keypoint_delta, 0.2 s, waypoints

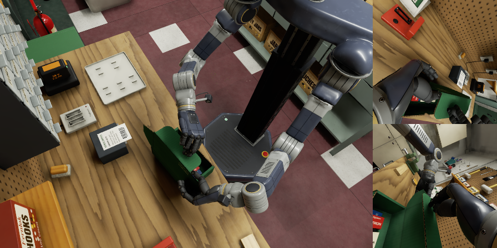R 44 809 324, -24 73 -63, 48 -47 -74, 0, tips 16 56 119, 24 48 124, 5 41 120, -10 43 56, -22 42 51. L 37 852 251, -63 21 75, 47 -66 59, 35, tips 11 -19 124, 21 -67 125, 4 -70 125, -12 -67 122, -26 -77 109. Base. Camera 1899, 4 88 47, 100 -5 0

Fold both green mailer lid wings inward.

R511522501477487496477488495t500502498i498494498m500503501r499501498l500501498 L500500499498503496503498501t504496500i500498500m500499500r500501500l499502500 B500500500
